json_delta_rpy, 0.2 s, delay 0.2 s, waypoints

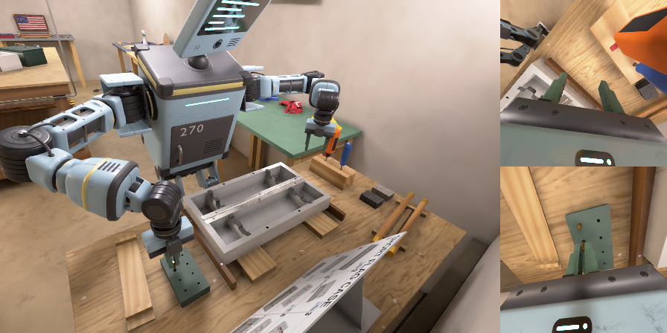R 483 -295 64, 1 0 -100, 1 100 0, 6. L 362 379 159, 0 -1 -100, 82 58 0, 60. Base. Camera 918 -407 643, -66 53 -54, 59 80 6

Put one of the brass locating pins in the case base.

{"right": {"position": {"x": 0.0, "y": 0.0, "z": 5.9}, "rotation": {"roll": 0.2, "pitch": 0.2, "yaw": 0.4}, "grip": 0.00}, "left": {"position": {"x": 0.8, "y": 0.1, "z": -0.3}}}
